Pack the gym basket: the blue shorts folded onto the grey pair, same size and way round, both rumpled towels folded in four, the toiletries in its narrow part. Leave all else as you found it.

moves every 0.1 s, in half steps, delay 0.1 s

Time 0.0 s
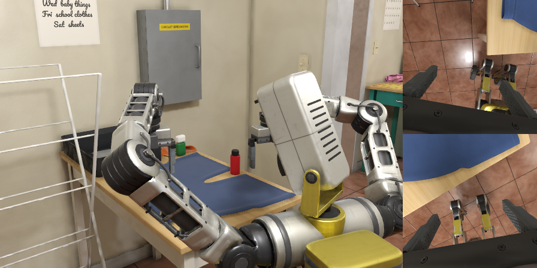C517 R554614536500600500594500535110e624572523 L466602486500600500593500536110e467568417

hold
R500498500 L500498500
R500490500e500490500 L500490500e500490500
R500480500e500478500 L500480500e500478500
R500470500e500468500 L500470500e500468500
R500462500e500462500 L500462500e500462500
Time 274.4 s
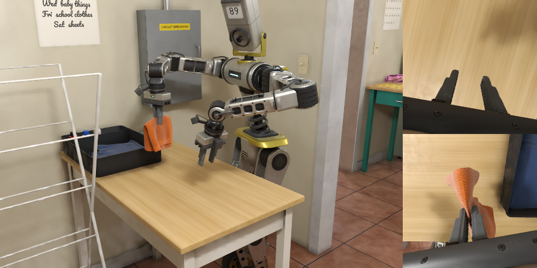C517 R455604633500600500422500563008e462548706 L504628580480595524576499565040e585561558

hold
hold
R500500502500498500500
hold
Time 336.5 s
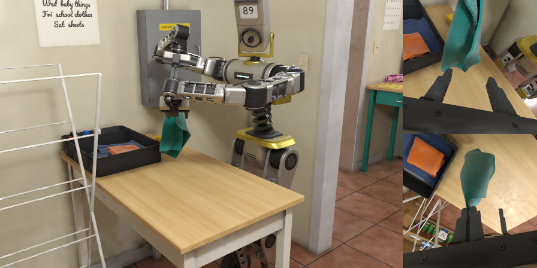C517 R470566651482597481598517495002e453539723 L476595626504564577600500495060e545564572

hold
hold
hold
hold
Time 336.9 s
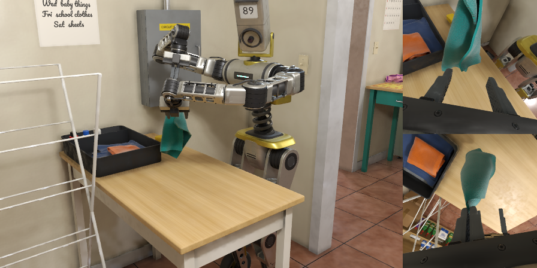C517 R470566651482597481598517495002e453539723 L476595626504564577600500495060e545564572

hold
hold
hold
hold
hold
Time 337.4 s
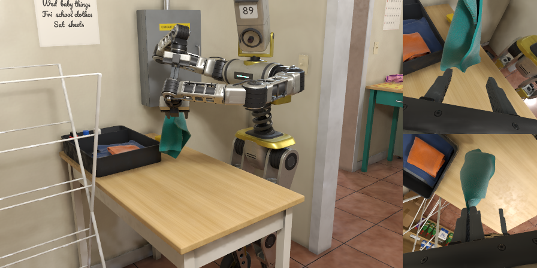C517 R470566651482597481598517495002e453539723 L476595626504564577600500495060e545564572

hold
hold
hold
hold
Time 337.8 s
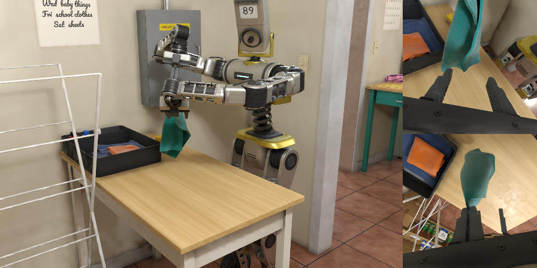C517 R470566651482597481598517495002e453539723 L476595626504564577600500495060e545564572

hold
L494512513
L490522527e484502512
L489526533
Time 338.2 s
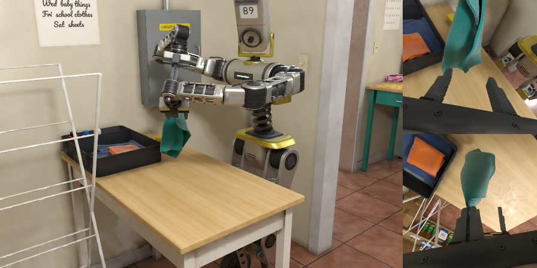C517 R470566651482597481598517495002e453539723 L475597628504564577600500495060e545564573

L489524531500500500490
R502498500500500500500 L493526529
L498522526
L500520524
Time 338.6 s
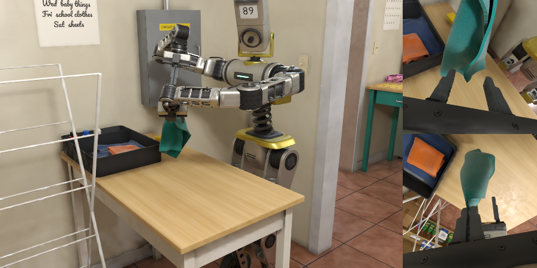C517 R470566651482597481598517494002e453539723 L473602635504564577600500495050e541566576

L501520522
L500512514
hold
L500500500
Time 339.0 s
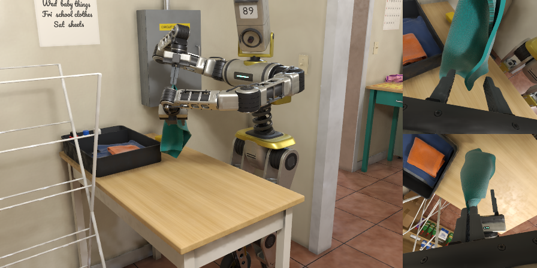C517 R470566651482597481598517494002e453539723 L473605639504564577600500495050e541568577

hold
hold
hold
hold
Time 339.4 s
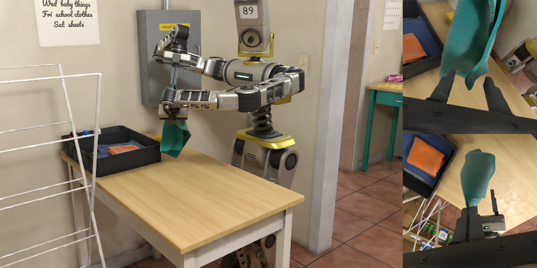C517 R470566651482597481598517494002e453539723 L473605639504564577600500495050e541568577

hold
hold
L500500500500500500488
hold
hold
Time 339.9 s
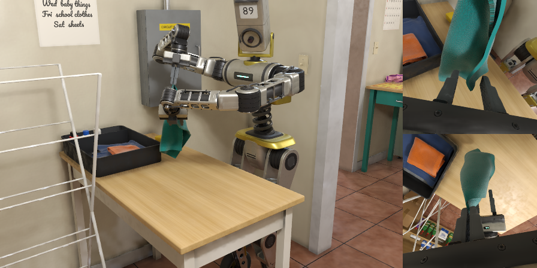C517 R470566651482597481598517494002e453539723 L473605639504564577600500495038e541568577

hold
L500500500500500500488
hold
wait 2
L500500500500500500489
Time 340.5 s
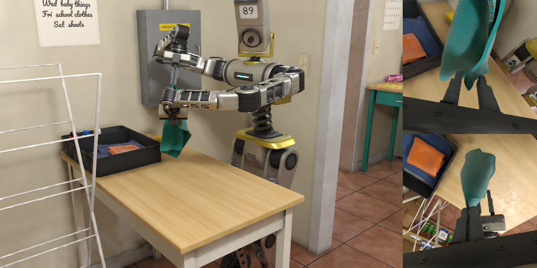C517 R470566651482597481598517494002e453539723 L473605639504564577600500495026e541568577

hold
hold
hold
hold
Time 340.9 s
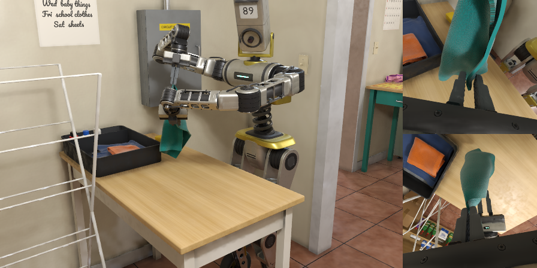C517 R470566651482597481598517494002e453539723 L473605639504564577600500495015e541568577

hold
hold
hold
hold
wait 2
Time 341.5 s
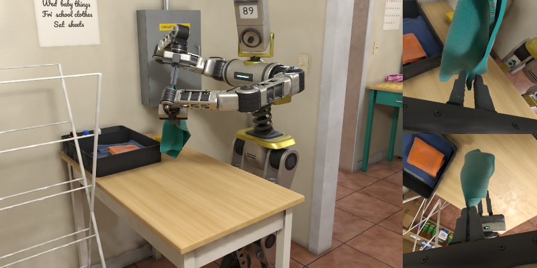C517 R470566651482597481598517494002e453539723 L473605639504564577600500495015e541568577

hold
hold
hold
hold
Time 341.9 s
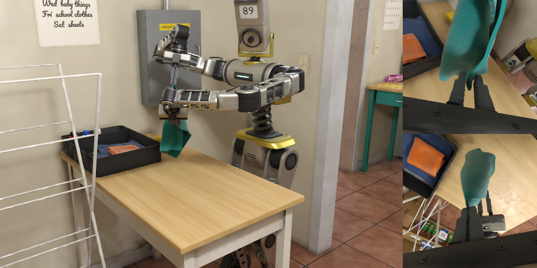C517 R470566651482597481598517494002e453539723 L473605639504564577600500495015e541568577

hold
hold
hold
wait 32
L500500500500500500492
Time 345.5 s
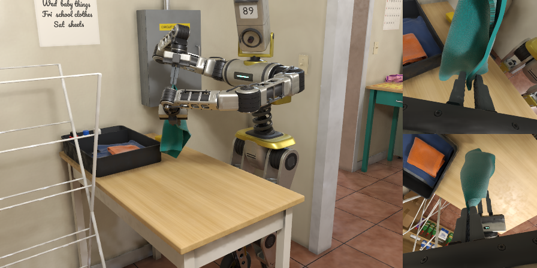C517 R470566651482597481598517494002e453539723 L473605639504564577600500495015e541568577

L500500500500500500492
L500500500500500500495
hold
hold
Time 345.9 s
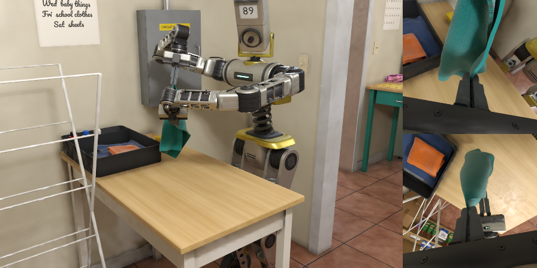C517 R470566651482597481598517494002e453539723 L473605639504564577600500495003e541568577

hold
hold
hold
hold
hold
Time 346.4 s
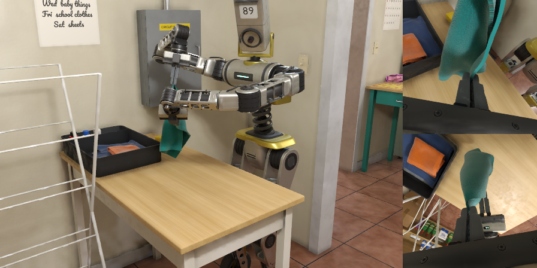C517 R470566651482597481598517494002e453539723 L473605639504564577600500495003e541568577

hold
hold
R500500498499514496500 L507496491494496501500
R500500498497528493500 L513492482490490500500
R500500500497532493500 L514488476488488500500
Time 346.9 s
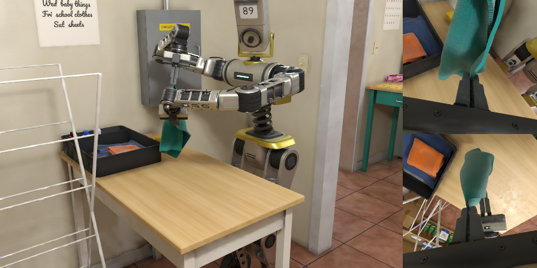C517 R470566651483597481598515490002e453539723 L474605638503565576600500496003e542568576

R500500500497534493500 L516488476488488498500
R500500500495534491500 L516490476488488498500
R500500498495534491500 L516490476488488500500e525474480
R498500498495534491500 L514490476488488500500e525472482
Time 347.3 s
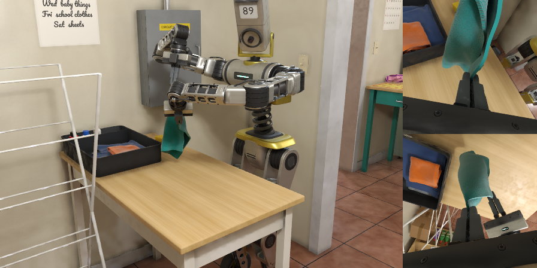C517 R470566651483597483594510468002e453539723 L477603634497571570600499504003e547563570

R500500500497534493500 L514490478490488498500e523470485
R500502500497532493500 L515490482490490498500e518474489
R502502498497532493500 L514486486488490498500e520478489
R502502498497530493500 L514486486488490498500e515474492
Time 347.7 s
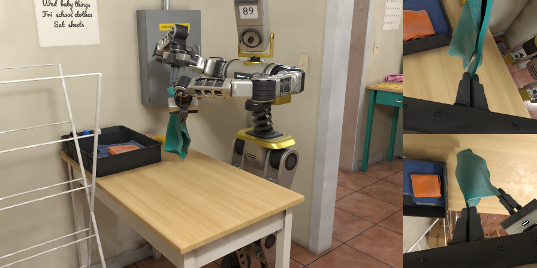C517 R470566651485598484582503443002e453538722 L481601628491577563599500514003e552557567

R502504500497530493500 L514488488488490496500e513478494
R500504500497530493500 L514488488488490496500e515476494
R500502498499530496500 L514486488490492498500
R502502498499530496500 L514486486488492498500
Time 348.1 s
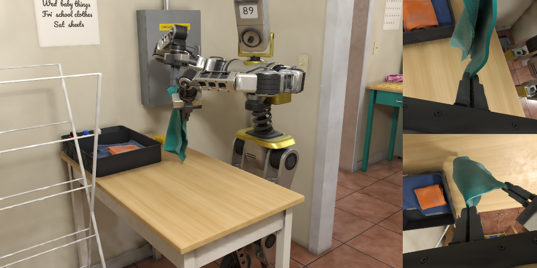C517 R471567651486598485567498426002e453538722 L484598626489583555598499521003e556552566

R502504498497530493500 L514488486488490496500
R502504500497530493500e502494502 L514486488488490496500
R502504500497530493500 L514486488488490498500
R502504498497530493500 L516486486490490498500
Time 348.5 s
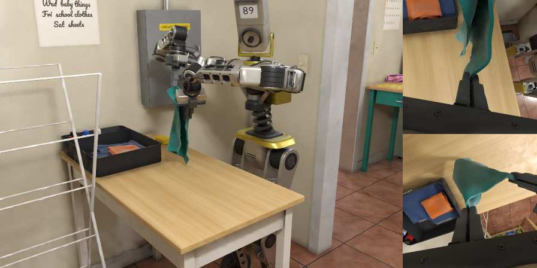C517 R471568650487598486551495414002e454537722 L487595623487587548596499527003e559547565

R502504498499530494500 L514488486490490496500
R502506498499530494500 L512488490488492496500
R502510500499532496500 L513488492488492496500
R502512500501532494500 L513488494489490494500
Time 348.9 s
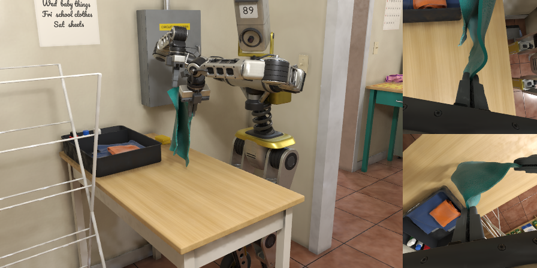C517 R472569650489599488527491404002e454536721 L490592620486591538594500534003e561542565

R504512499501532494500 L513490492491490495500
R504512499499532494500e502494498 L511490494491490495500
R504510499499532496500 L513488494489490494500
R502510500499532494500 L513488494488492496500
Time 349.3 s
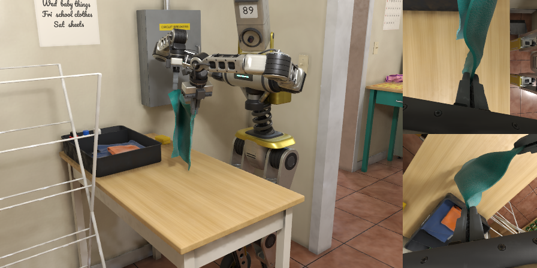C517 R472572650490599490502490400002e454536721 L493589618487594530591499541003e562538565

R502510500501532494500 L513488494490492496500
R502512498501532494500 L513488492491490495500
R504512499501532494500 L513488492489490494500
R504512499499532494500 L513488494489490494500
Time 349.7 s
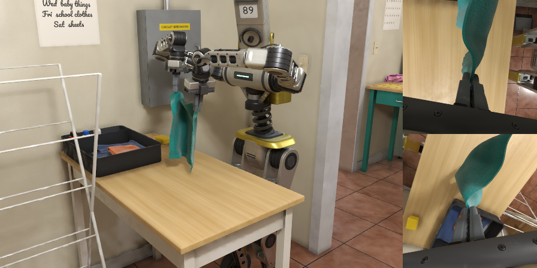C517 R473574650492599492478491403002e454536720 L496587617489597522588500547003e563534567

R504510499499532496500 L511490494491490495500
R504512499501532496500 L511492494491492495500e502478510
R505514497503532494500 L511494494491494495500
R505514497503532494500e503492492 L509494495491492495500
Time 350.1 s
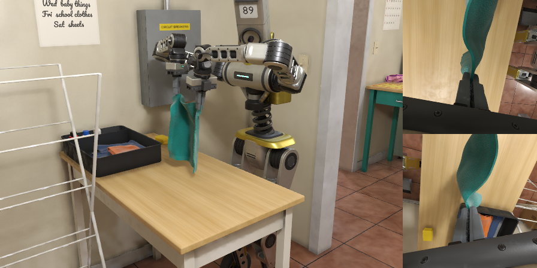C517 R474577650494600494455492411002e454537720 L499585615492599513585500553003e564529569

R503514496503532494500e503492492 L509494495491492493500
R505512497503532494500 L509494493491492493500
R505514497505532495500 L509494493491492495500
R505514497505532497500 L509494493489494494500
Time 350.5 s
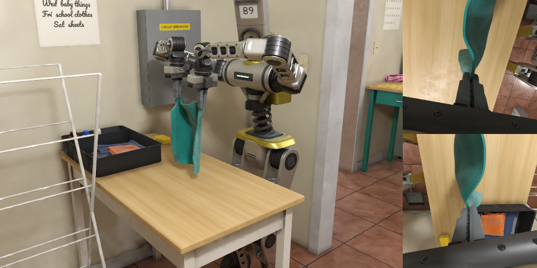C517 R475580649498600497434497425002e454536718 L501583614496600506582500557003e563526571

R504512499503530496500 L509494495491494495500
R502508500501518496500 L504496499495496495500
hold
hold
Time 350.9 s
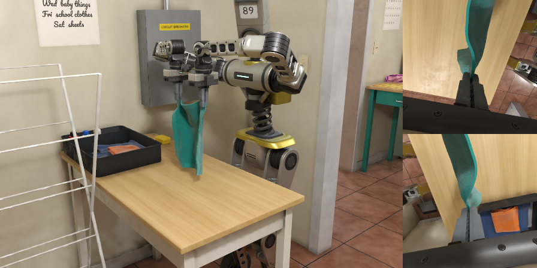C517 R476582648500600500421500439002e454537717 L502582613500600500580500560003e562524573

hold
hold
hold
hold
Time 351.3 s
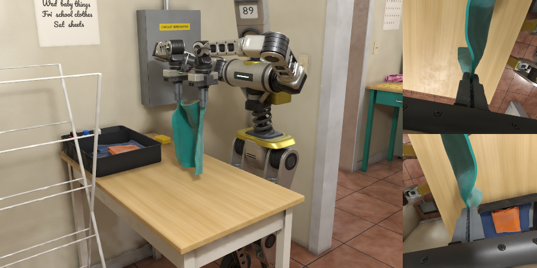C517 R475582648501600500421500439002e454537717 L502582613500600500580500560003e562524573

L502500500
hold
hold
hold
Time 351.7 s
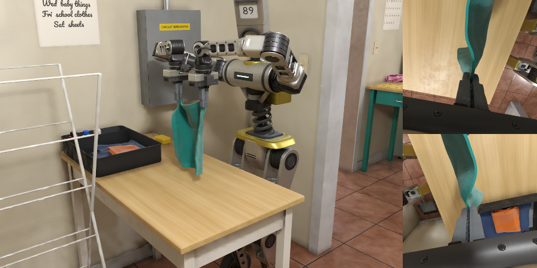C517 R475582648501600500421500439002e454537717 L503582613500600500580500560003e562524573

hold
hold
hold
hold
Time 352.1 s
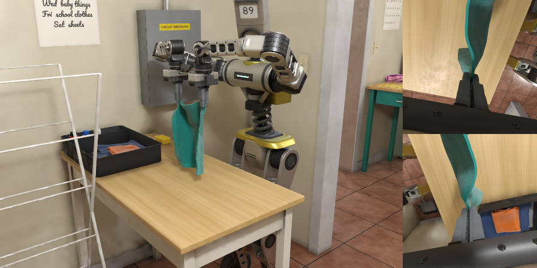C517 R475582648501600500421500439002e454537717 L503582613500600500580500560003e562524573

hold
hold
hold
hold
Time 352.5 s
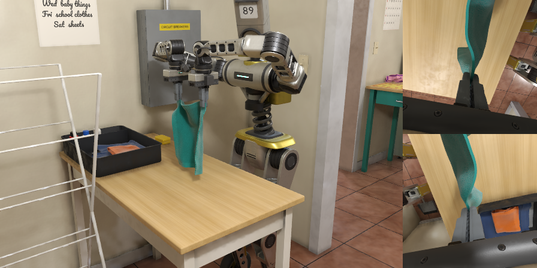C517 R475582648501600500421500439002e454537717 L503582613500600500580500560003e562524573

hold
hold
hold
hold
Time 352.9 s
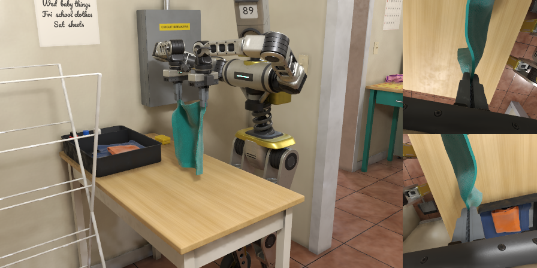C517 R475582648501600500421500439002e454537717 L503582613500600500580500560003e562524573

hold
hold
hold
hold
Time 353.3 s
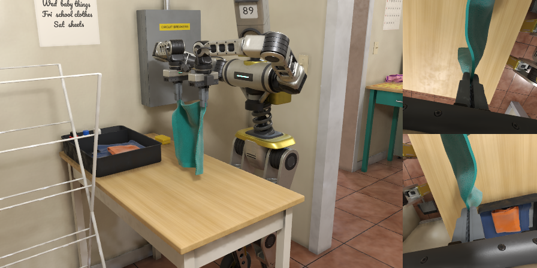C517 R475582648501600500421500439002e454537717 L503582613500600500580500560003e562524573

hold
hold
hold
hold
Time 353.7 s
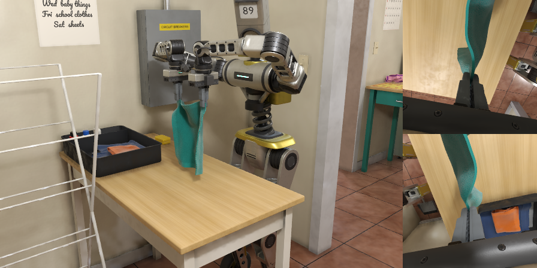C517 R475582648501600500421500439002e454537717 L503582613500600500580500560003e562524573

hold
hold
hold
L500502500
R500502498504502503500 L505506495
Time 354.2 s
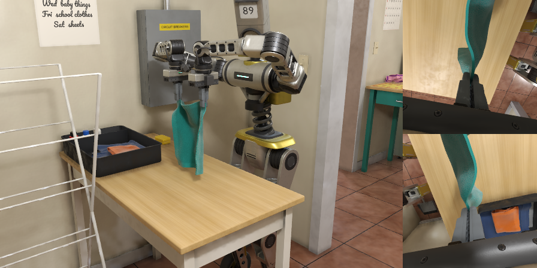C517 R475582648501600500421500439002e454537717 L503582613500600500580500560003e562524573

R500502498505502505500 L508514489500498500500
R502502498507500505500 L508516485
R502502500507500505500 L510516485
R500502500505500505500 L510516487
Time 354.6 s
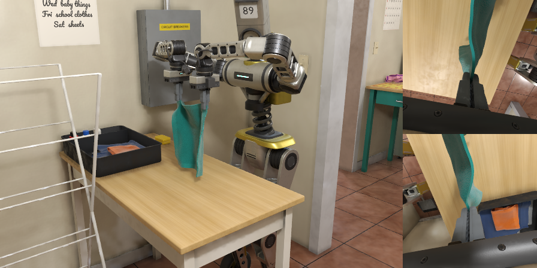C517 R476583648498600503420500439002e454536714 L504585611500600500579500561003e563525571

R500500498505500505500 L508514487
R500500500 L505508493
L503504496
hold
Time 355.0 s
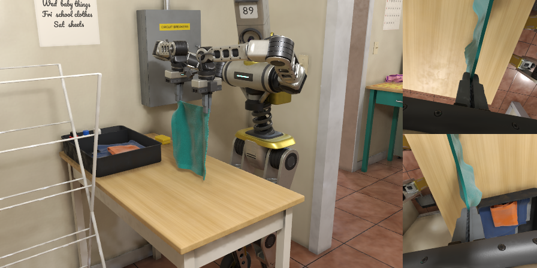C517 R476583648495600507421500439002e455535712 L506587609500600500579500561003e565527569

R500500500
hold
hold
hold
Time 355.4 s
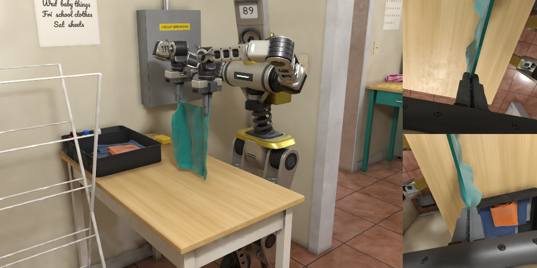C517 R476583648495600507421500439002e455535712 L506588609500600500579500561003e565527569

hold
hold
hold
hold
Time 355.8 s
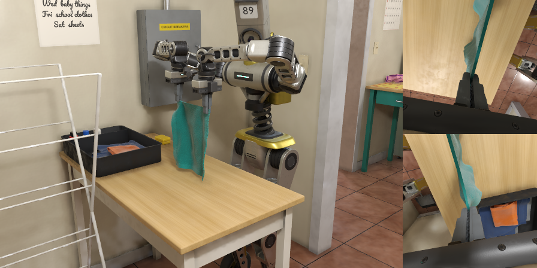C517 R476583648495600507421500439002e455535712 L506588609500600500579500561003e565527569

hold
hold
hold
hold
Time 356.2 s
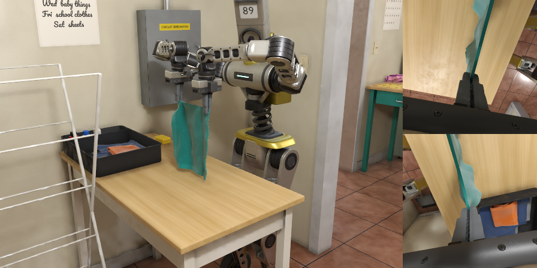C517 R476583648495600507421500439002e455535712 L506588609500600500579500561003e565527569

hold
hold
hold
hold
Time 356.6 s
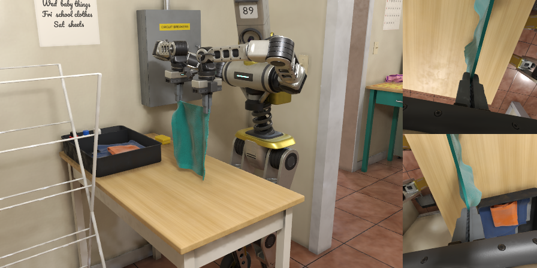C517 R476583648495600507421500439002e455535712 L506588609500600500579500561003e565527569

hold
hold
hold
hold
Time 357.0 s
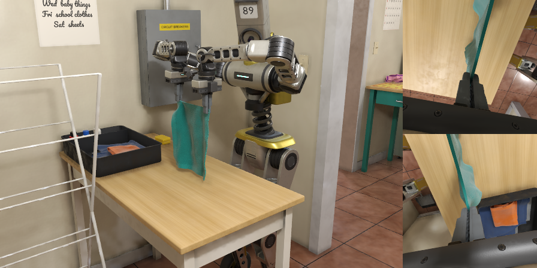C517 R476583648495600507421500439002e455535712 L506588609500600500579500561003e565527569

hold
hold
hold
R485516492507502507500 L488514488505500505500
R470530483514502512500 L473528478511500508500
